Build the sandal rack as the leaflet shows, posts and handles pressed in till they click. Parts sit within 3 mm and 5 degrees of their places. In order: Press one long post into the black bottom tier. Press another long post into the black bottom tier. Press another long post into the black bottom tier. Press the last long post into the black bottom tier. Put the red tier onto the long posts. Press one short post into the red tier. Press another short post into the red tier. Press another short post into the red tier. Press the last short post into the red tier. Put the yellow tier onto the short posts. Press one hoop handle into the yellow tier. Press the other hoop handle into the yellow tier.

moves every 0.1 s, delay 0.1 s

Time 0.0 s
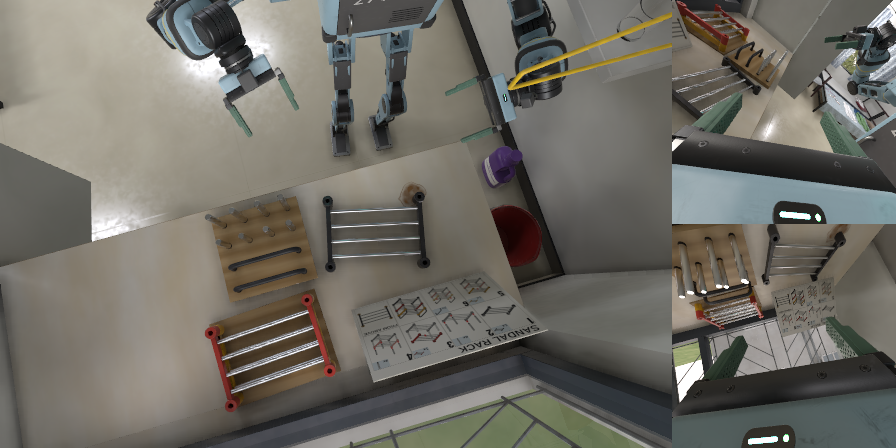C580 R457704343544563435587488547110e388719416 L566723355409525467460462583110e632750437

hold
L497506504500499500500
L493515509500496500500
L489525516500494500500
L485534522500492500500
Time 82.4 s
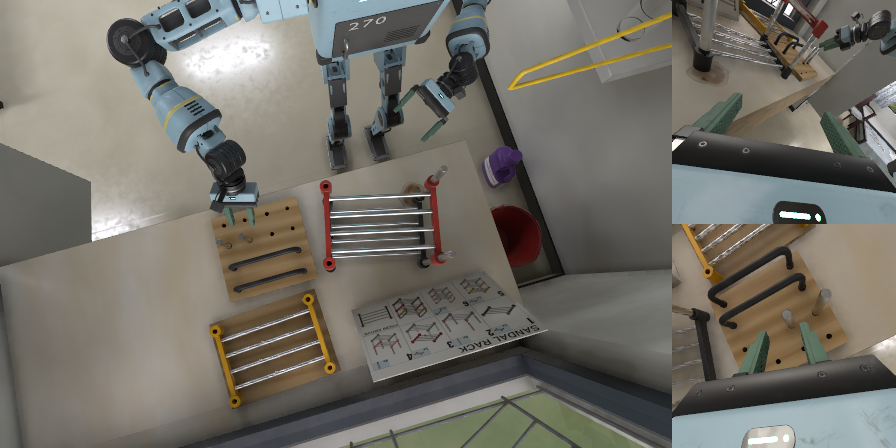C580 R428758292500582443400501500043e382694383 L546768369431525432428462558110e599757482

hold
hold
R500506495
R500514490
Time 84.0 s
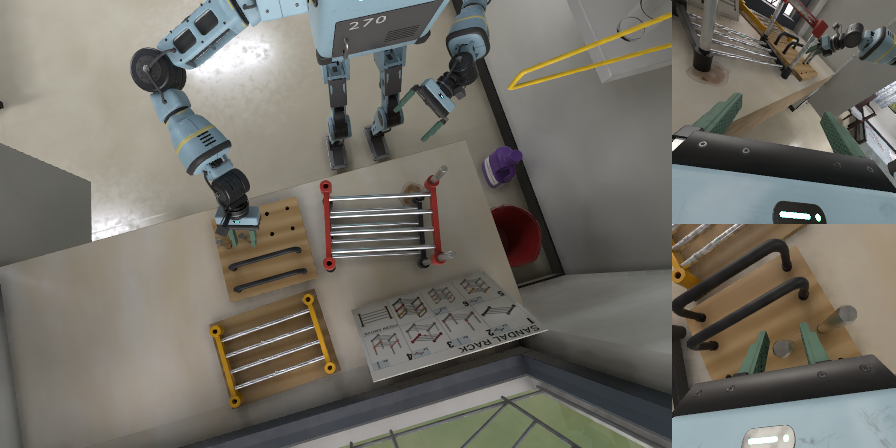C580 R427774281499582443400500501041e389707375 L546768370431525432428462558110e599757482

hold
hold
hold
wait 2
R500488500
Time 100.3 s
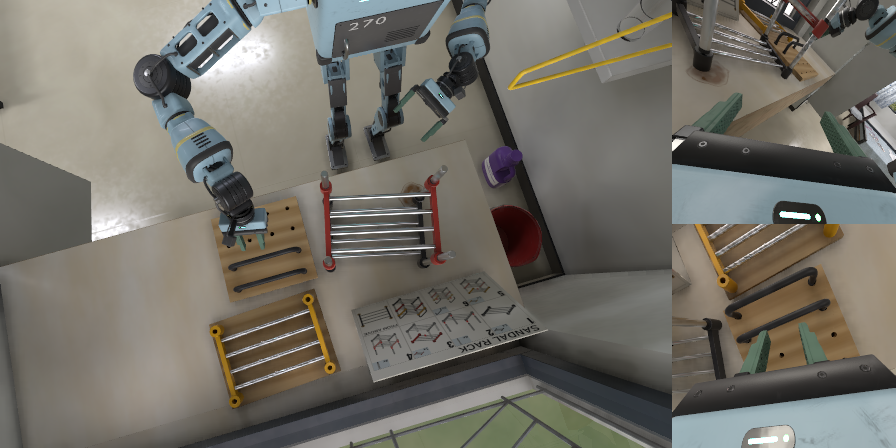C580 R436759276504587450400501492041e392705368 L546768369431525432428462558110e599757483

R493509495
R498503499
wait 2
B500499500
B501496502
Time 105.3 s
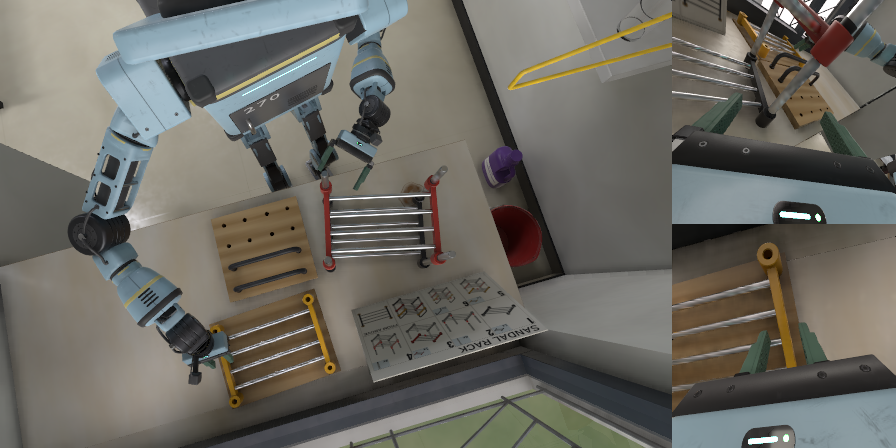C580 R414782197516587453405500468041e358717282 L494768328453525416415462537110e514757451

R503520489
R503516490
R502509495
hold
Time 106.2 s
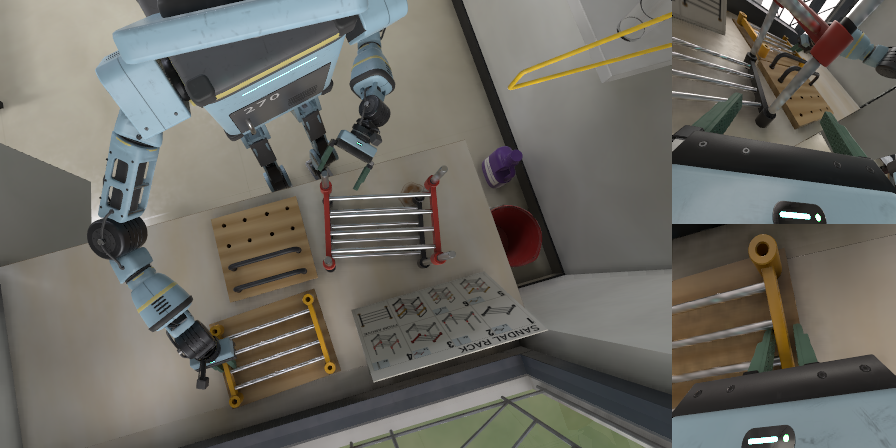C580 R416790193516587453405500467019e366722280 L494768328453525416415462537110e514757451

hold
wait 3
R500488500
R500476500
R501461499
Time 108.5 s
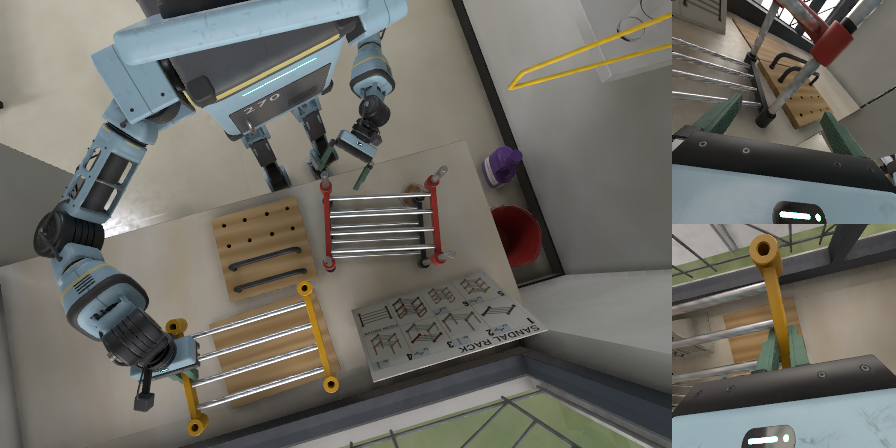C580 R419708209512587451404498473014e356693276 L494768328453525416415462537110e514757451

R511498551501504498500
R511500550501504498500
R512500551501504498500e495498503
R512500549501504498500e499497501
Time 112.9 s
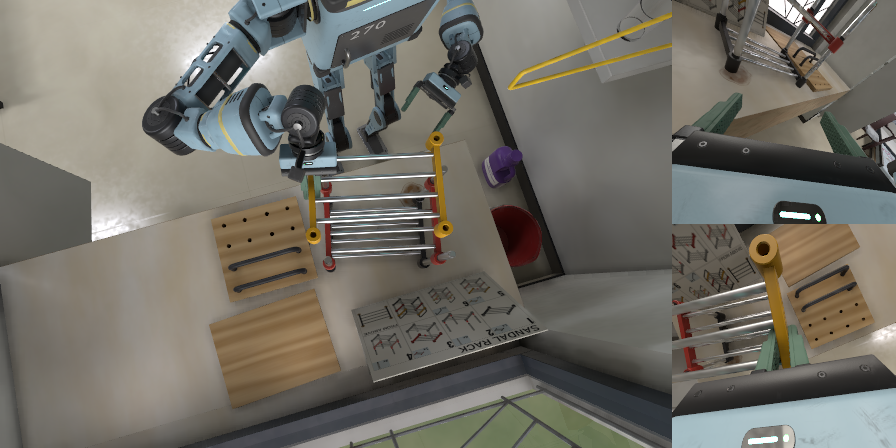C580 R480706301502586450400499494014e409689334 L554768372445525420419462544110e585757493

hold
hold
hold
hold
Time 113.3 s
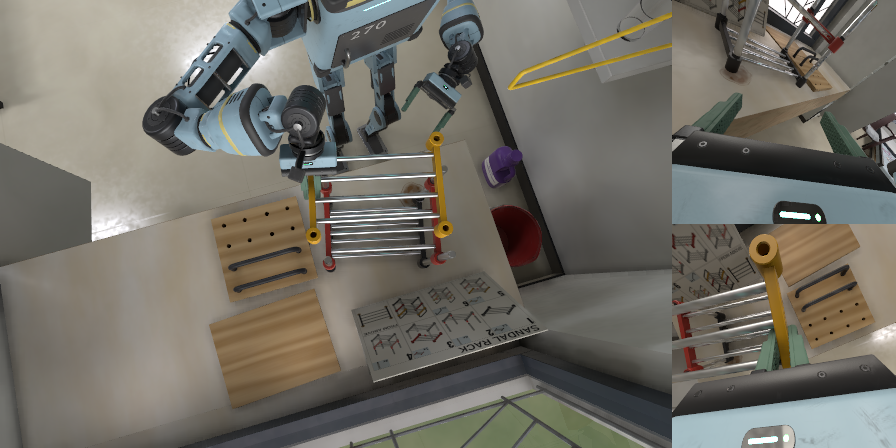C580 R480706301502587450400499495014e409689334 L554768372445525420419462544110e585757493

hold
hold
R505501491
R511503481
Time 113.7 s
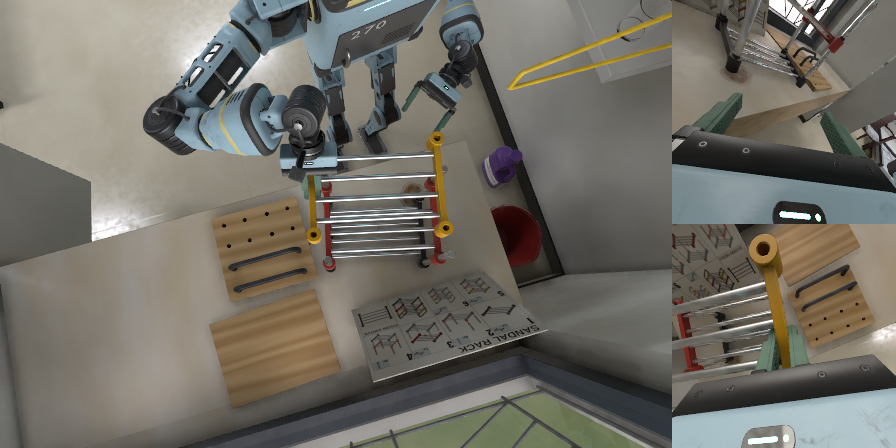C580 R481706300502586450400499494014e410690334 L554768372445525420419462544110e585757493

R515505476
R515505476
R511506482
R506507490
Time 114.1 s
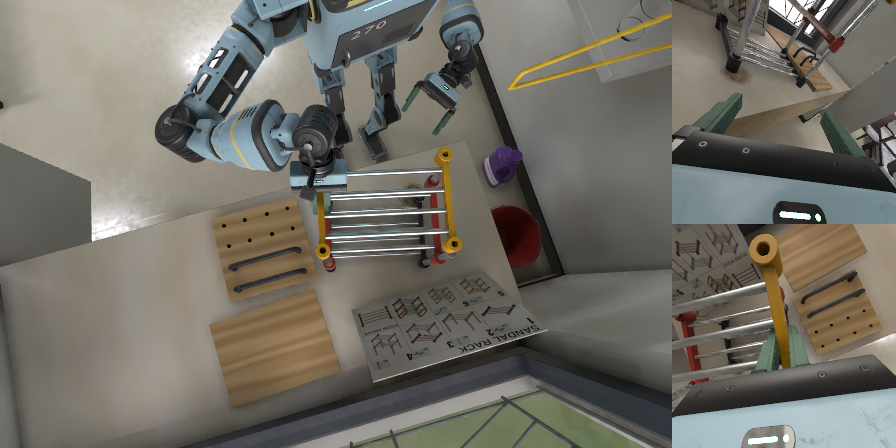C580 R486709291502587450400499495014e415692330 L554768372445525420419462544110e585757493

R503508497
R501509500500501498500
R500510500
R500510500
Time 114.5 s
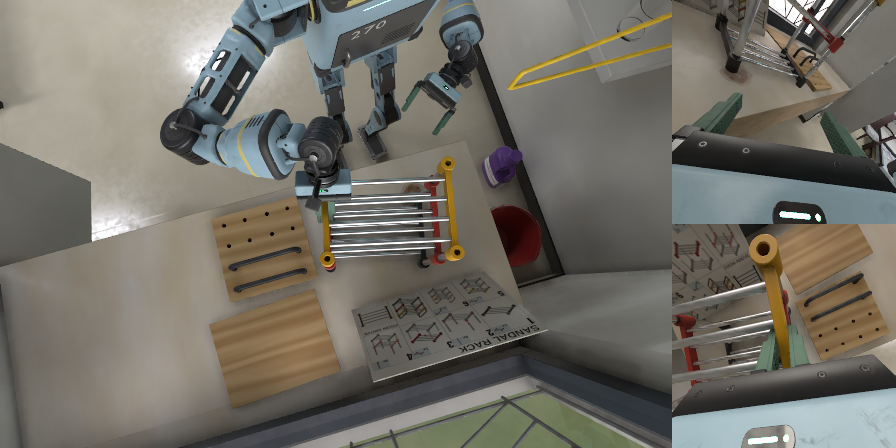C580 R488713289502587450400500495014e416694330 L554768372445525420419462544110e585757493

R500510501
R500509501
R499505500
R500504500
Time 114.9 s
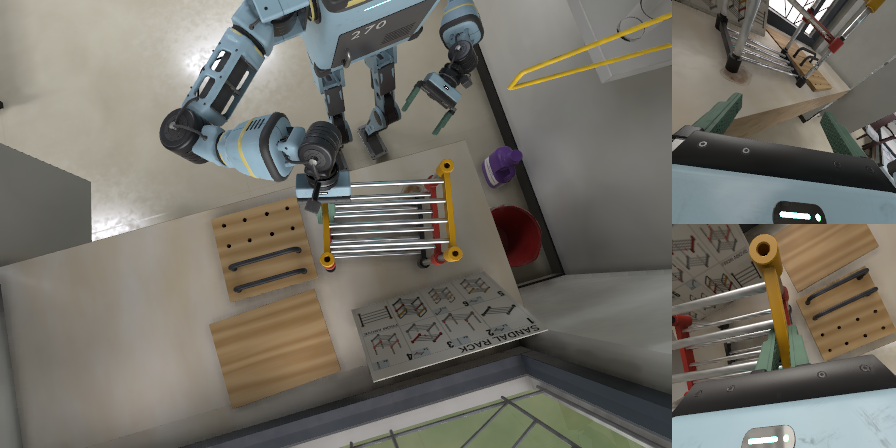C580 R488717289503587450400501496014e415695331 L554768372445525420419462544110e585757493

hold
hold
R500502500
R500500500499500502526
hold
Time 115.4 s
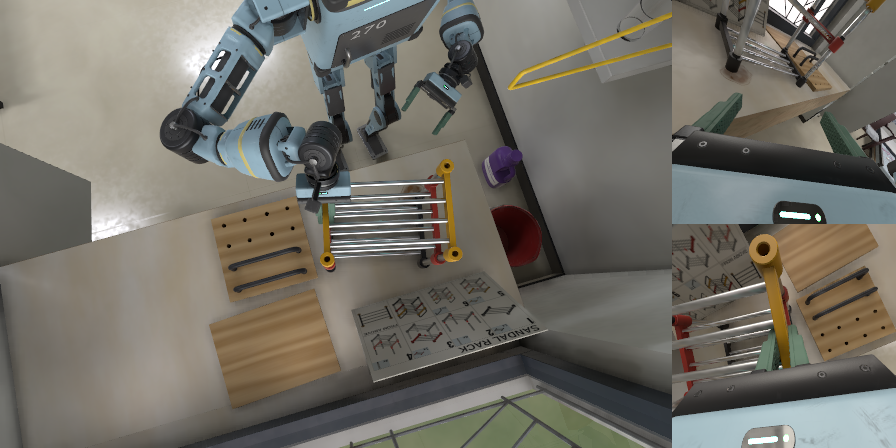C580 R488717289502587450400500496021e416695330 L554768373445525420419462544110e585757493

hold
hold
R499498501
R499488505
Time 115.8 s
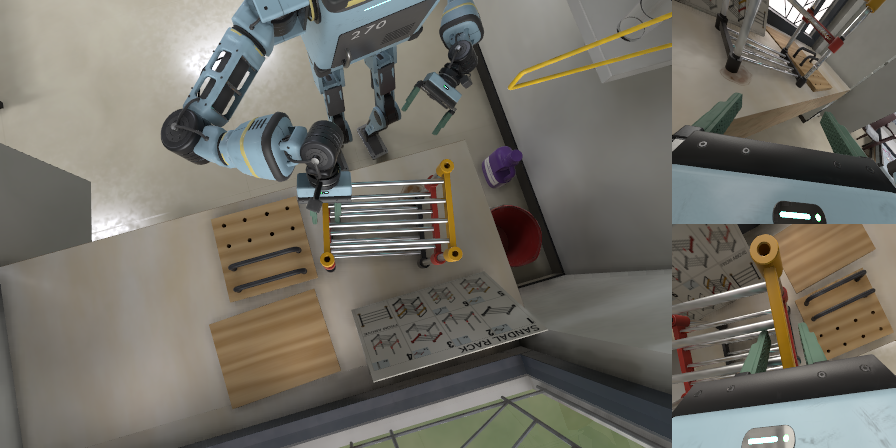C580 R488717289501586450400499496040e416695330 L554768372445525420419462544110e585757493

R499477509500500499500e499487499
R494469513500504498500e495476501
R487468514499509497500e491471504
R482483507498513496500e487483508
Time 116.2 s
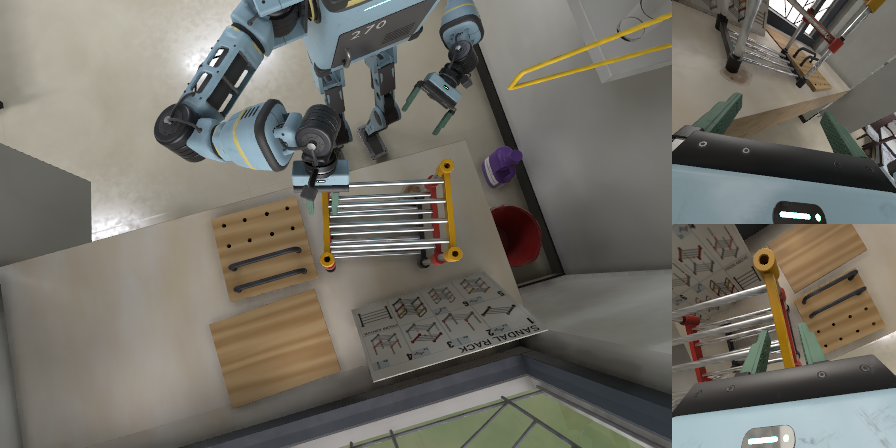C580 R486706293501586449400501500040e415690330 L554768372445525420419462544110e585757493

R477502498498516494500e484497512
R476512492498518494500
R476517491498518494500
R477517492498517494500
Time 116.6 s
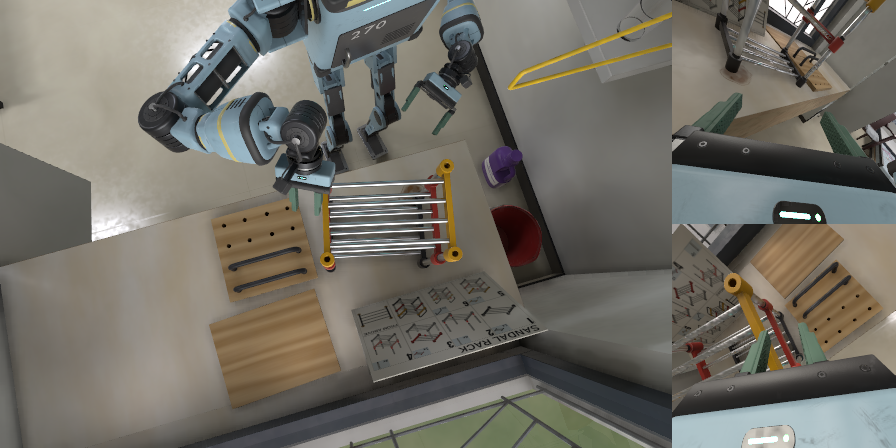C580 R476707292496585447403510524040e408686335 L554768372445525420419462544110e585757493

R477518493498517494500
R476518492497517494500
R476517491497517494503
R476517492498518494500
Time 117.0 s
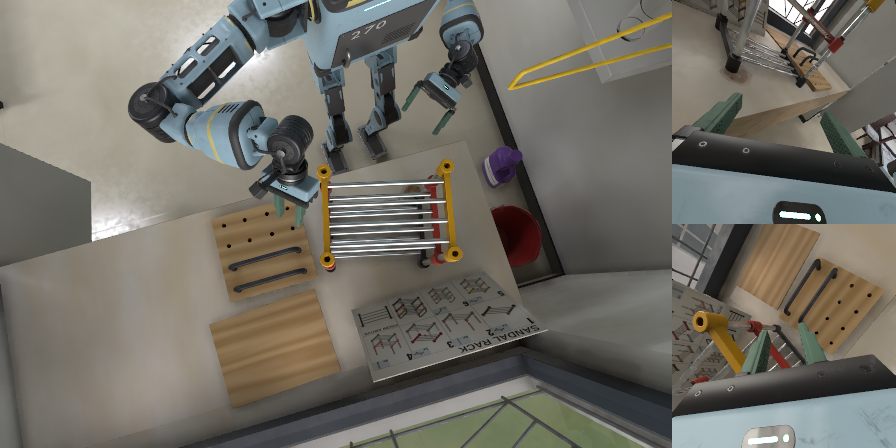C580 R466715288490583446414520547041e401688341 L554768372445525420419462544110e585757493

R477517492498518493500
R477517492498517493500
R476518493498517494500
R476518492498517494500
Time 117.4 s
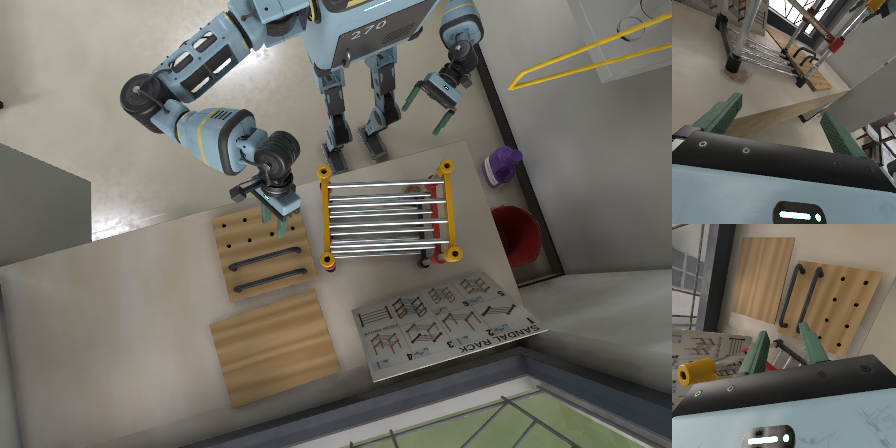C580 R455722285484583447432530567043e396689346 L554768372445525420419462544110e585757493

R477517492497517494500
R477519493497518494500
R479523493498517494500
R483534493498516494500
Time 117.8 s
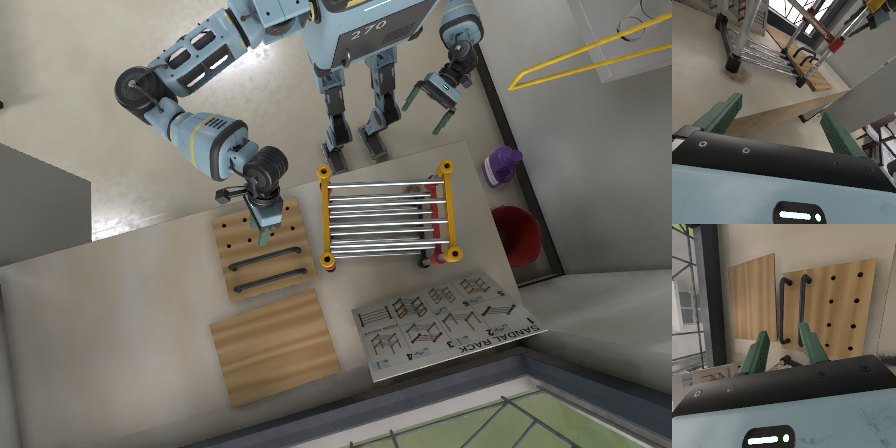C580 R445731281478583449456538581043e393689350 L554768372445525420419462544110e585757493

R490544494498514495500
R498549496499510497500
R505548498499506498500e509513491
R508539500e508511492
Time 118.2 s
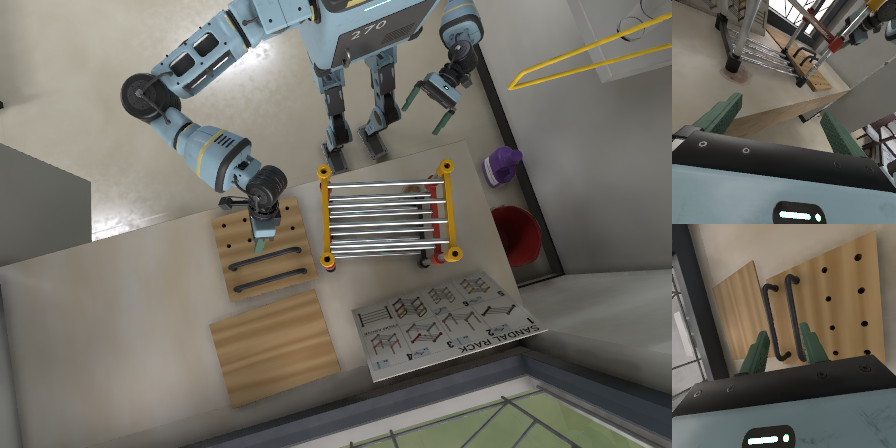C580 R442750279474584452474541587043e394693350 L554768372445525420419462544110e585757493

R508526500e507509493
R504514501
R502503500500500500500
hold
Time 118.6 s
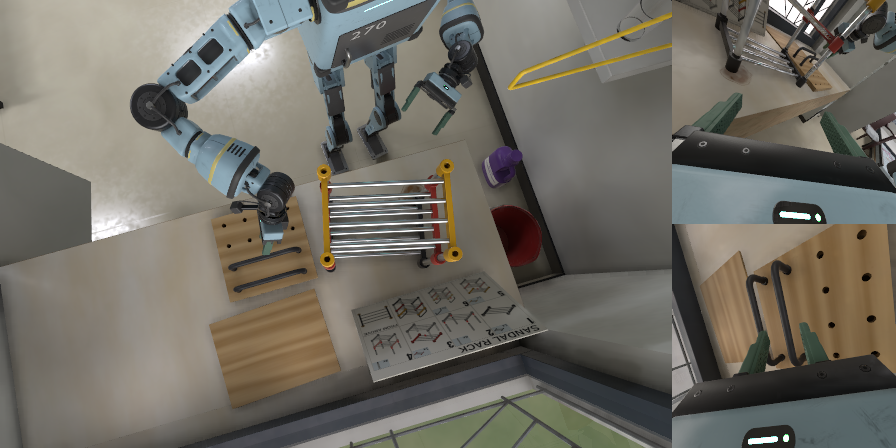C580 R444760279474584452475542587043e396697347 L554768372445525420419462544110e585757493

hold
R498508495
R496516491
R494523488
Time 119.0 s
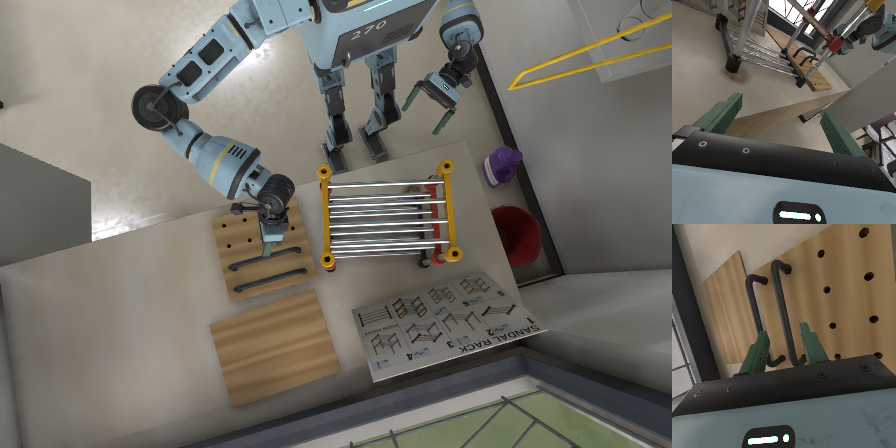C580 R444762277474584452475542587043e397697347 L554768372445525420419462544110e585757493

R493525486
R493524487
R493522488
R495519489
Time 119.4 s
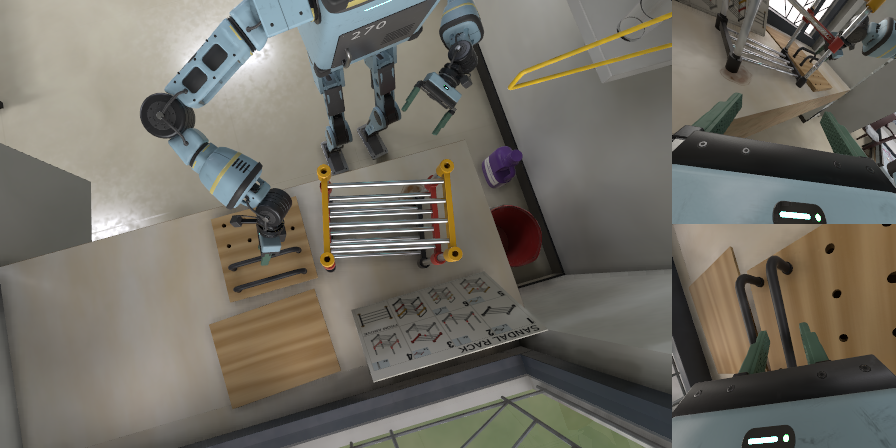C580 R441772272474584452475542587043e399701345 L554768372445525420419462544110e585757493

R495515491
R497509495
hold
hold
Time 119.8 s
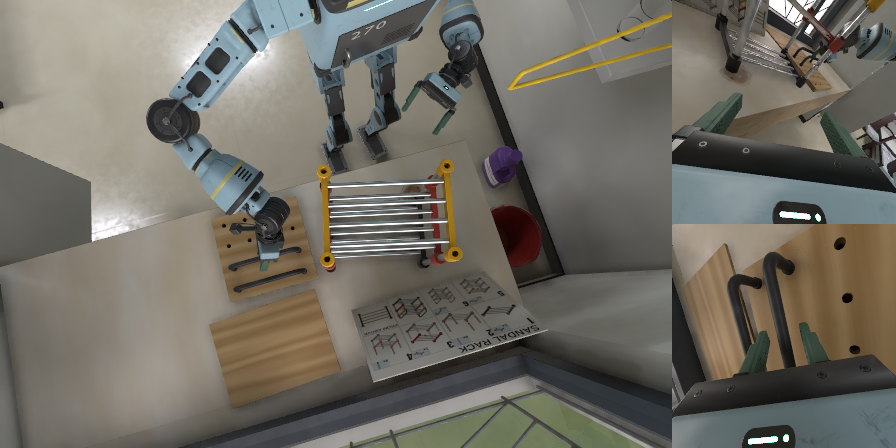C580 R439778268474584452475542587043e401704344 L554768372445525420419462544110e585757493

R500499501500500500460
R500499500500500500460
R500500500500500500464
hold
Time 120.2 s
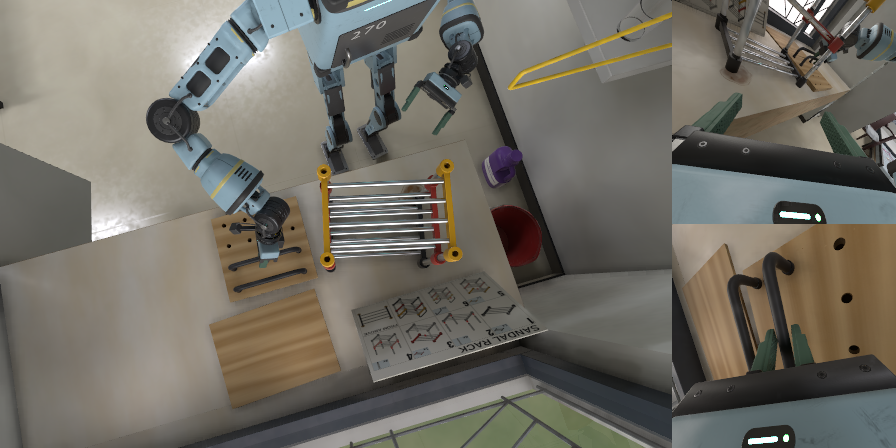C580 R439778268474584452475542587014e401704344 L554768372445525420419462544110e585757493

hold
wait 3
R500488500
R500474500
R500459500
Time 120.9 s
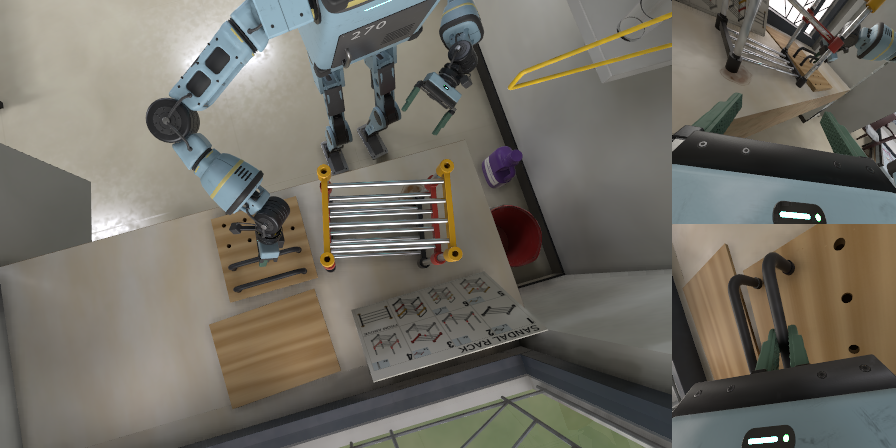C580 R439774268473584452475542587014e400702344 L554768372445525420419462544110e585757493

R500451500
R500446499e493480503
R499446499
R500445499
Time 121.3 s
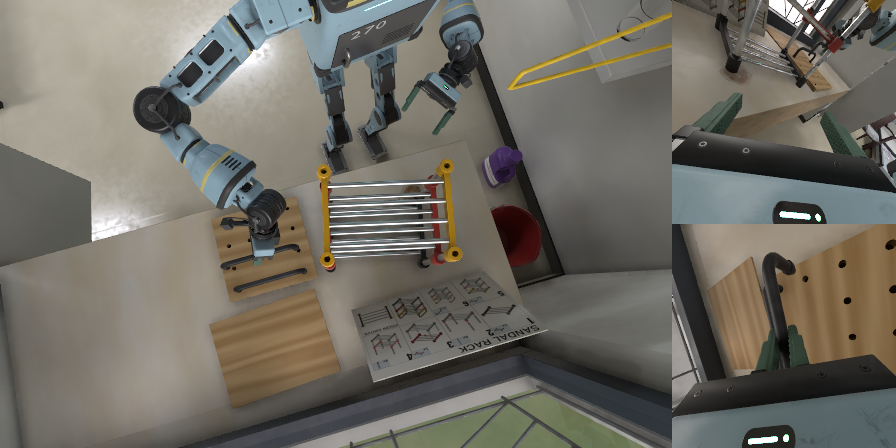C580 R439756268474584452475542587014e398696346 L554768372445525420419462544110e585757493

R500445500
R500446500
R500446499
R500445499
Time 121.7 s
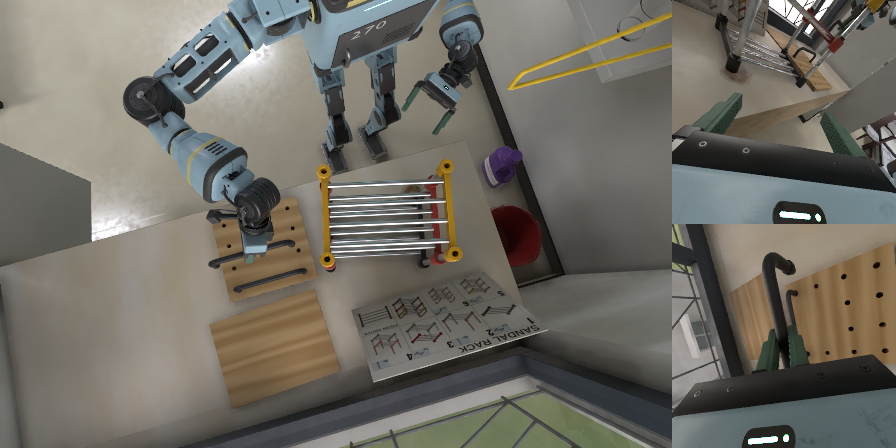C580 R439732269474584452475542587014e396691346 L554768372445525420419462544110e585757493

R501446499
R505446499500499500500e511488488
R511447497500497500500
R523452495500494501500
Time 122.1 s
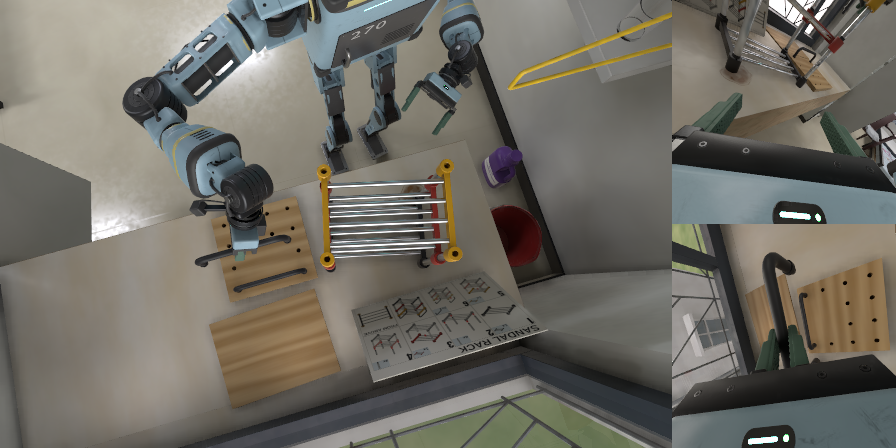C580 R440708268474584452475542587014e399687342 L554768372445525420419462544110e585757493

R535463493500491501500
R545473491499488500500
R551483491499486500500
R555492491500486500500e530494480
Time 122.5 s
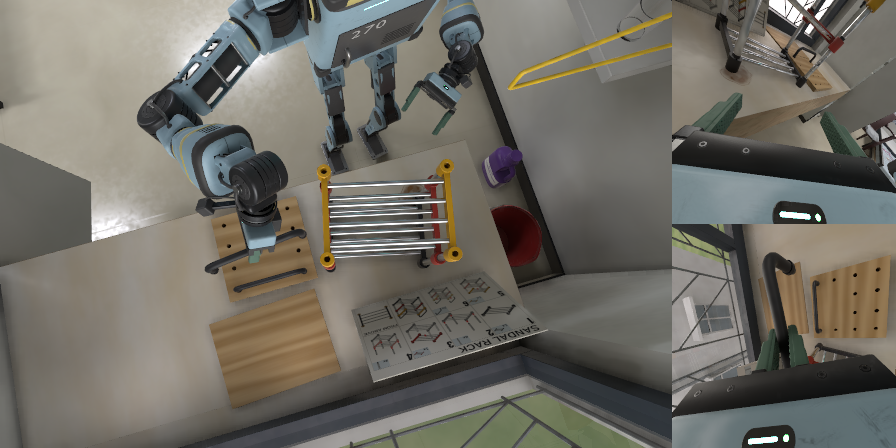C580 R454690266481584449463542583014e411683333 L554768372445525420419462544110e585757493

R556496490500485500500
R556497491500485500500
R556496493499485499500
R557497495499484499500
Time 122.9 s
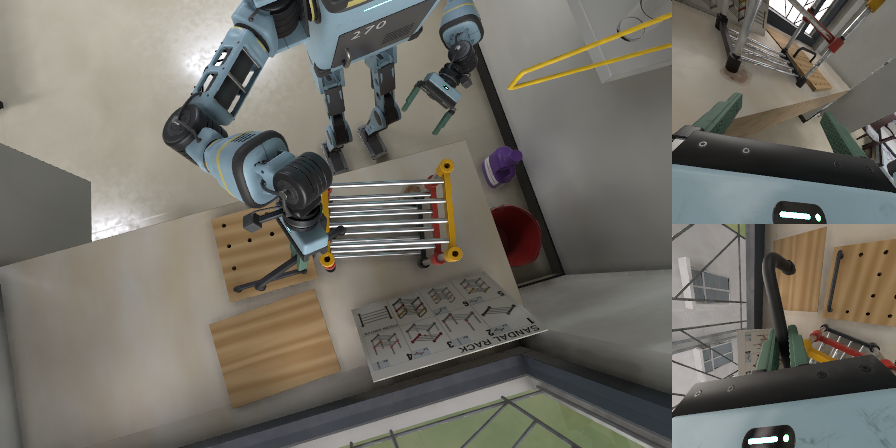C580 R479688262492584446446541573014e426681324 L554768372445525420419462544110e585757493

R557497499500484500500
R556497504500484500500e532495491
R556497508500483499500e529494493
R555496512500483499500e529496494
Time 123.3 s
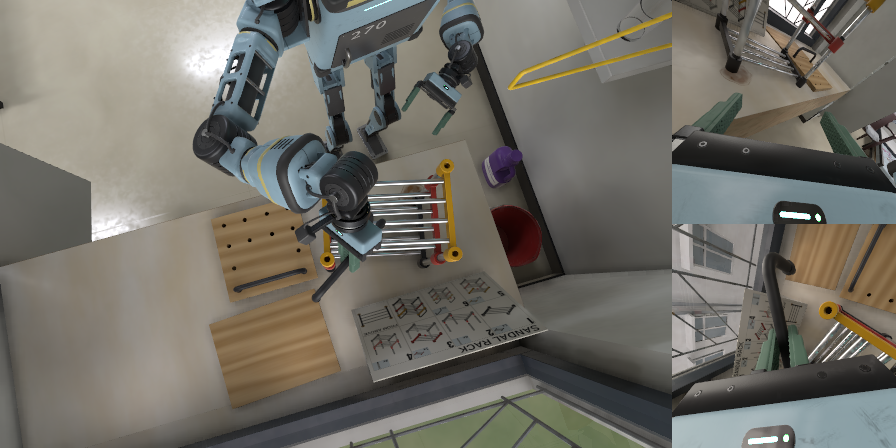C580 R504686262505584446430542558014e441680320 L554768372445525420419462544110e585757493

R554496516500483500500e529497496
R553496521499483500500
R551496524499483499500
R549498528500483500500
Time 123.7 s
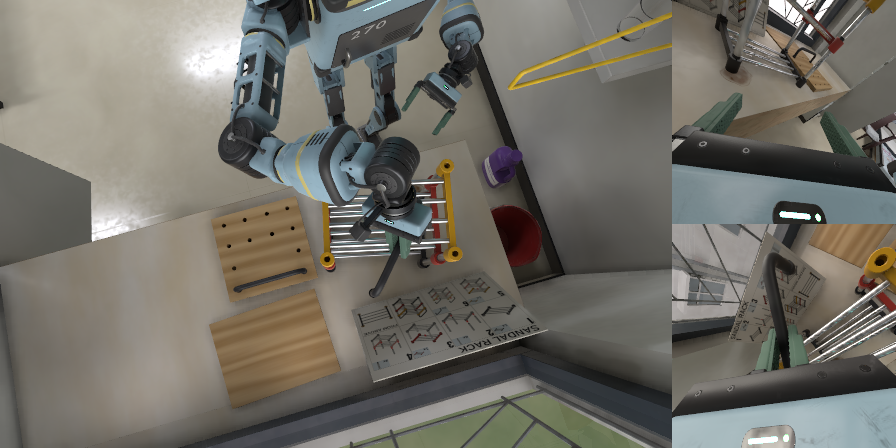C580 R528684269519584449417542537014e454678318 L554768372445525420419462544110e585757493

R548496530500483500500
R548496531500484499500e527495501
R547497532501484499500e527495502
R545499531500484500500e528497503
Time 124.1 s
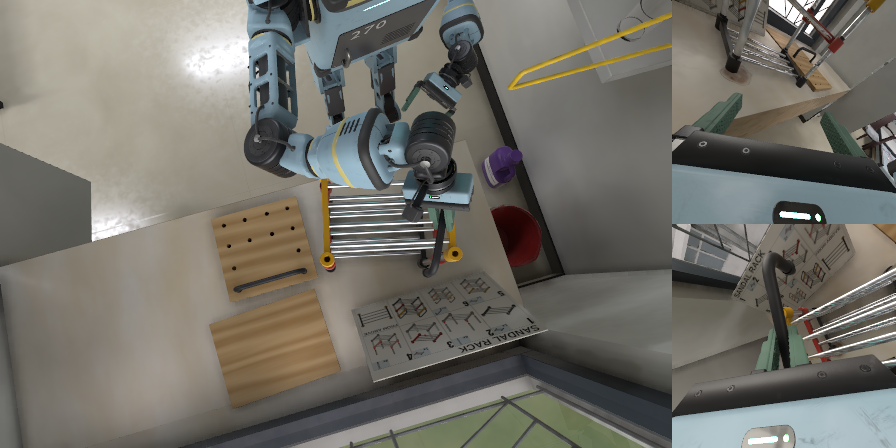C580 R549683283532583455411543516014e466677318 L554768372445525420419462544110e585757493

R541503528500485500500
R528511519500490500500
R513517509500495500500
R503513502
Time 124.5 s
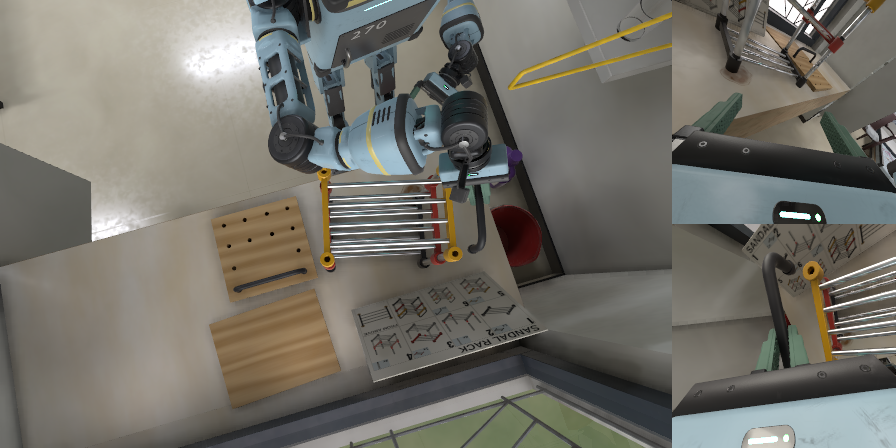C580 R566685294540584463409542497014e477677319 L554768372445525420419462544110e585757493

hold
hold
hold
R492503498
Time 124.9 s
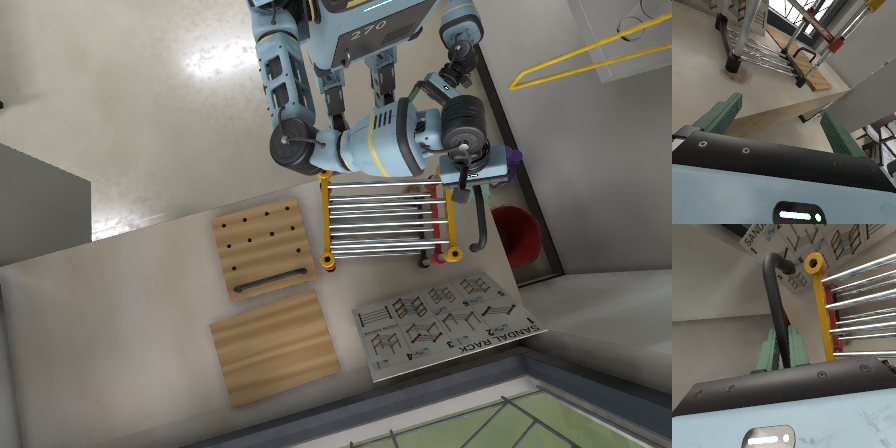C580 R567688295541584463410542495014e477679319 L554768372445525420419462544110e585757493

R485507495500501499500
R483509495
R486510496
R493509498
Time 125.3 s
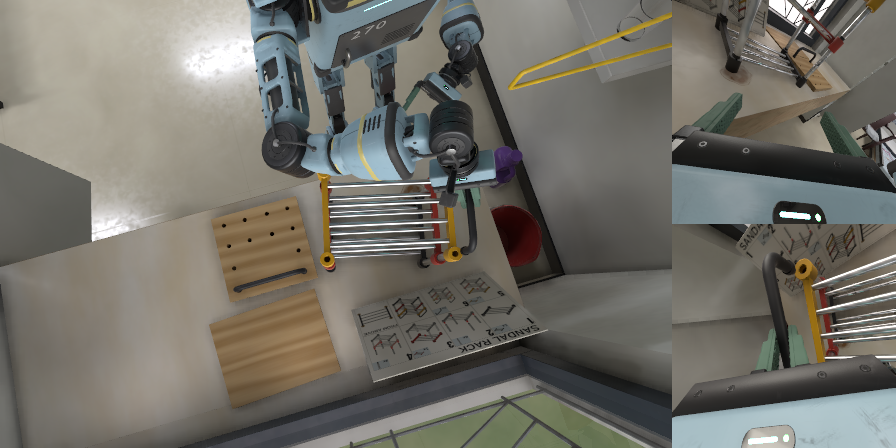C580 R562691293541583463410543496014e472682318 L554768372445525420419462544110e585757493

R498509500
R500510500
R500511499
R500512500
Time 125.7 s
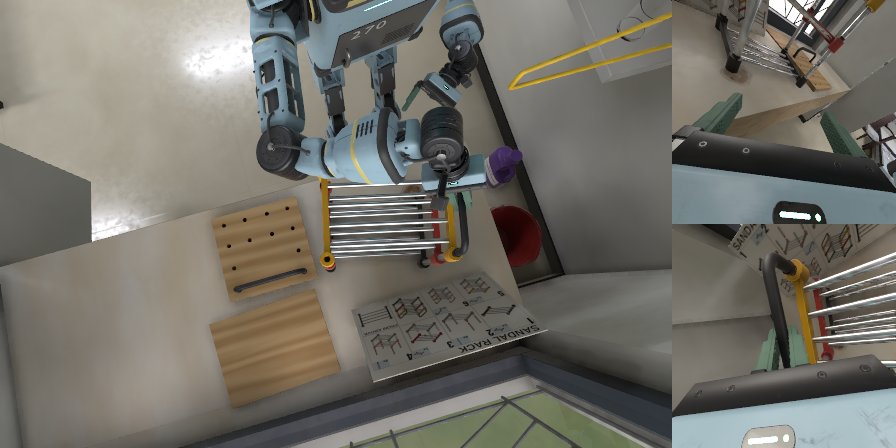C580 R560696293541583463410543496014e469686318 L554768372445525420419462544110e585757493

R500513501
R500515501
R500519500
R501520500
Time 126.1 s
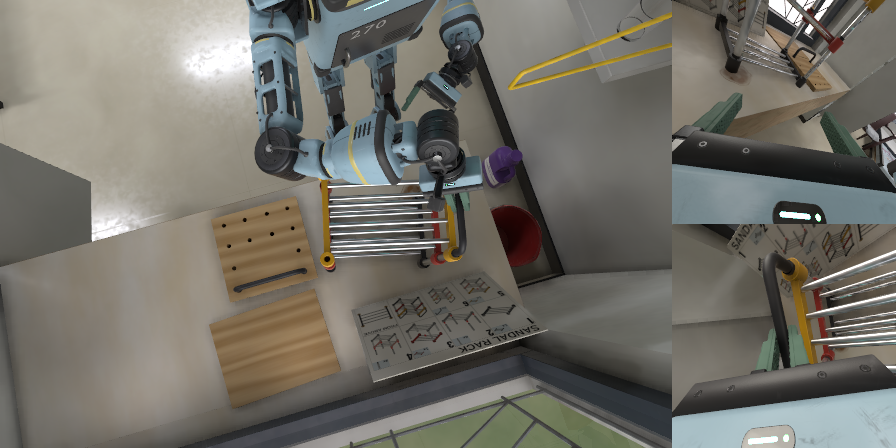C580 R560697293543582462411545496014e468687318 L554768373445525420419462544110e585757493

Re498505500
hold
hold
R500510500
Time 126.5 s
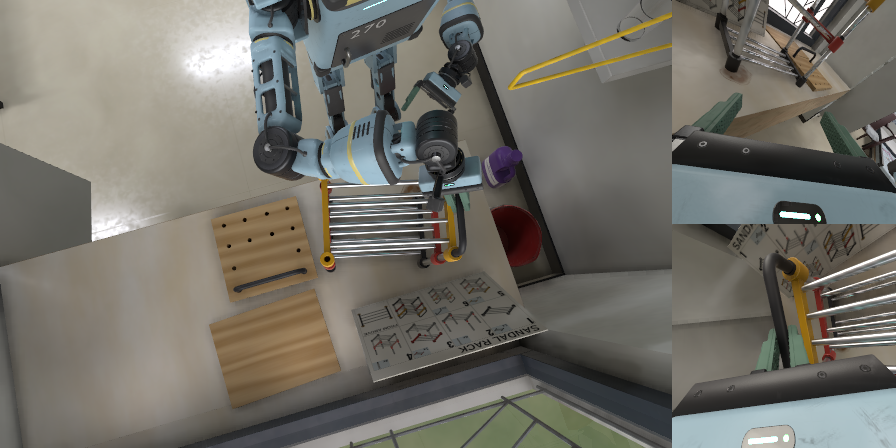C580 R560697293543582462411545496014e467687318 L554768373445525420419462544110e585757493

R499503500501500503530
R499501501
hold
hold
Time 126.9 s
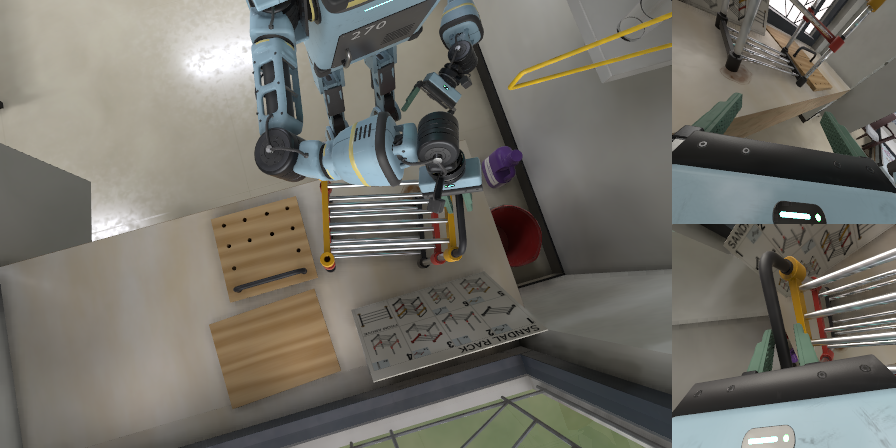C580 R560699293542583463410543496035e468687318 L554768372445525420419462544110e585757493

R500498501
R496491504
R488482507501501500500
R474478507501504500500
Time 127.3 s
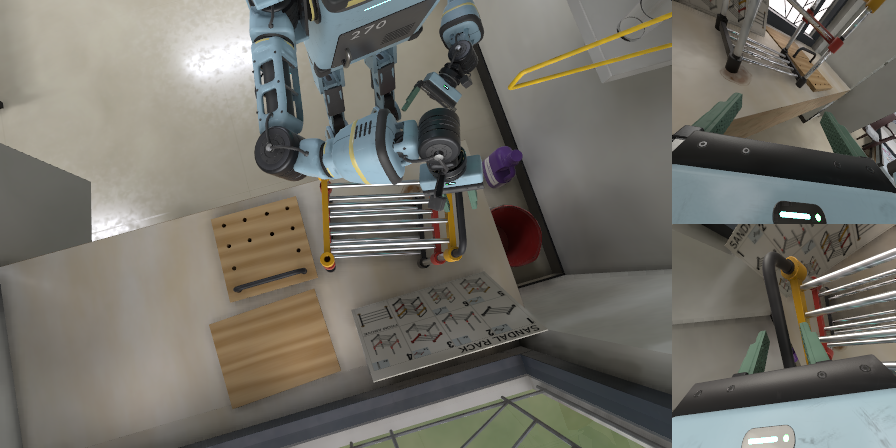C580 R559696294541583463410543496044e468685318 L554768372445525420419462544110e585757493

R462480504500508500500
R453492496500512500500
R449506488501515500500e461504502
R448513484501516500500e459506504
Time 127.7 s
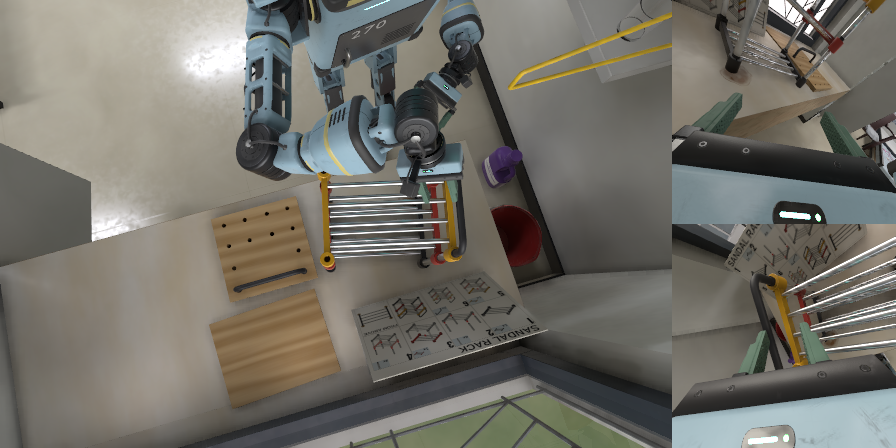C580 R544688295537583458410544507044e457683317 L554768372445525420419462544110e585757493

R448512484500517500500e460507506
R448512485500517500500e462508508
R448512485501517500500e463507510
R448512485501517500500e463506512
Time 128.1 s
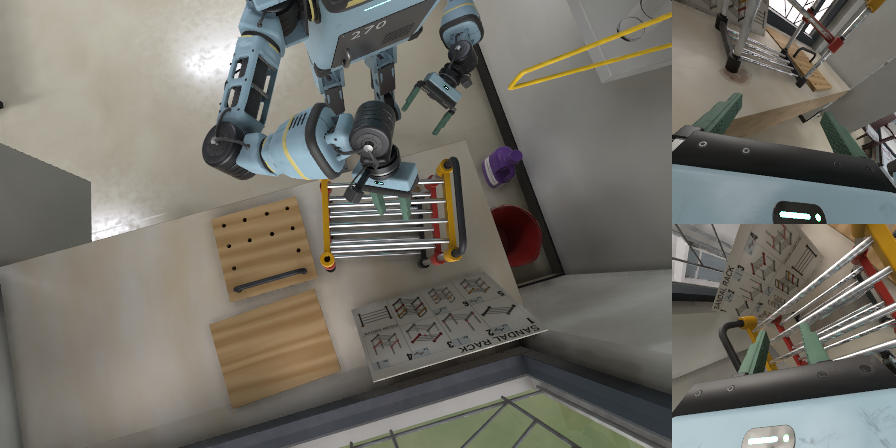C580 R521693288527583451415544529044e440686320 L554768372445525420419462544110e585757493

R448512485500516500500e464505514
R448511485500516500500
R447512486501517500500
R448513486501517500500
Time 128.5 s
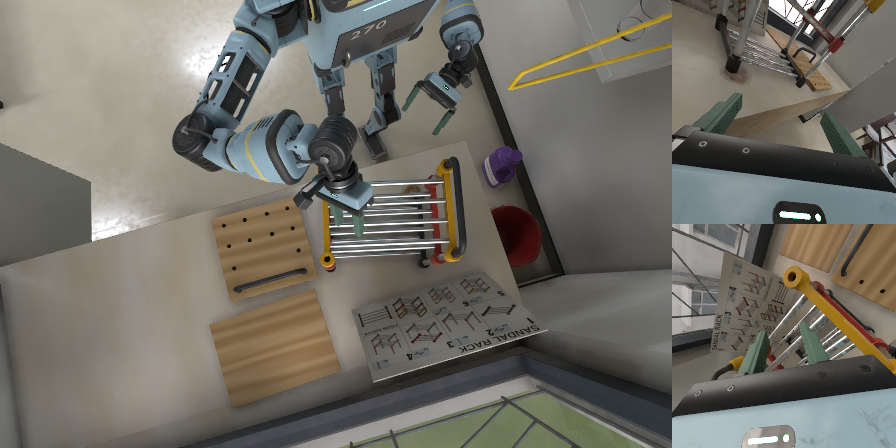C580 R498698281514583446425545549044e424688325 L554768372445525420419462544110e585757493

R448512486500516500500
R448512486500516500500
R448512486500517500500e474498519
R448511486500517500500
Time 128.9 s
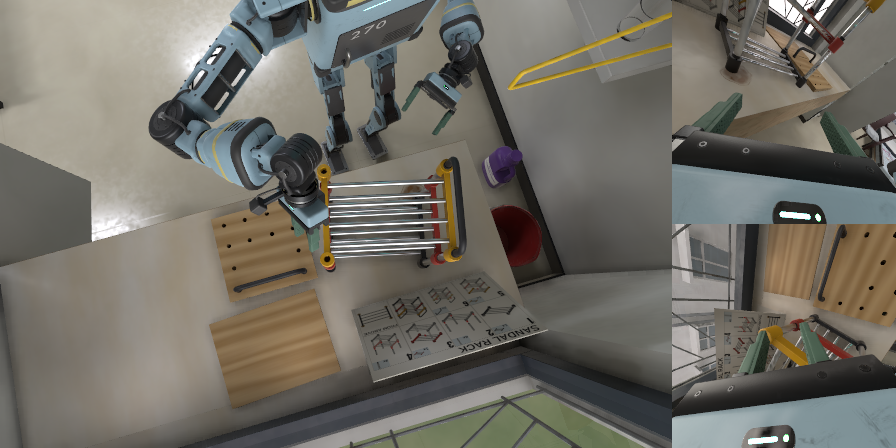C580 R475704274501583445440545567044e411690333 L554768372445525420419462544110e585757493

R449512486500516499500
R450516487500516499500
R452521487501516500500
R461531489501514500500
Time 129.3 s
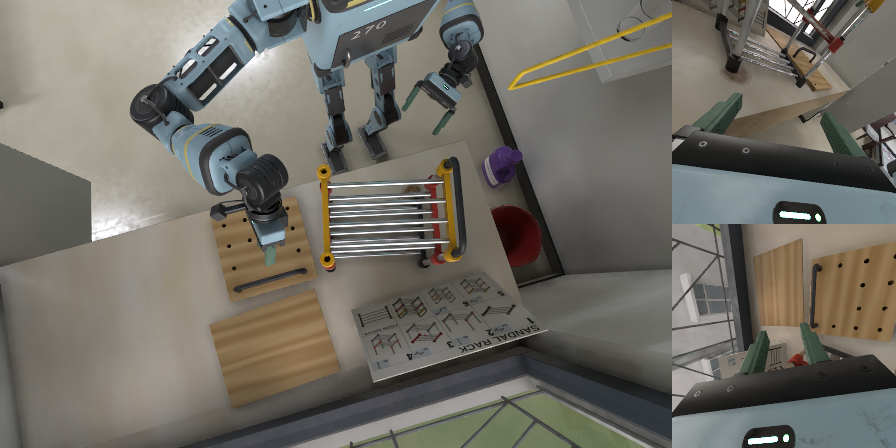C580 R452709268488584447459545580044e401689341 L554768372445525420419462544110e585757493

R473541491500512500500
R488548494500509500500
R501552497500505500500
R510552499e504512498
